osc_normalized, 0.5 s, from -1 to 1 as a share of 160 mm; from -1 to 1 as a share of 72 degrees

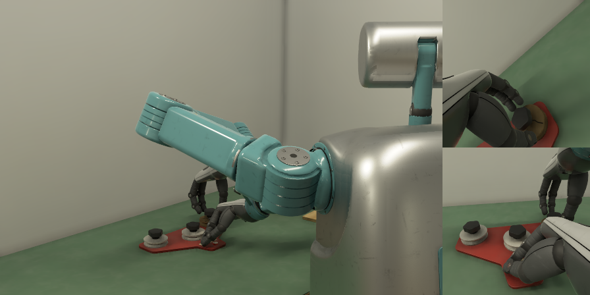R 458 313 18, -7 66 -74, 99 10 0, 0, tips 18 42 124, 17 50 125, 6 45 63. L 594 275 43, 0 1 -100, -79 -62 0, 45, tips 15 -16 124, 24 -76 125, 6 -76 125. Base. Camera -842 562 550, 95 -21 -23, -22 -98 -1

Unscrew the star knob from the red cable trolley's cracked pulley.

[0.000, 0.000, 0.000, 0.000, 0.000, 0.000, 1.00, 0.000, 0.000, 0.000, 0.000, 0.000, 0.000, 0.000, 0.000, 0.000, -0.002, -0.005, -0.003, -0.006, 0.000, -0.706, 0.08, 0.000, 0.000, 0.000, 0.000, 0.000, 0.000, 0.000, 0.000, 0.000, 0.000, 0.000, 0.000]
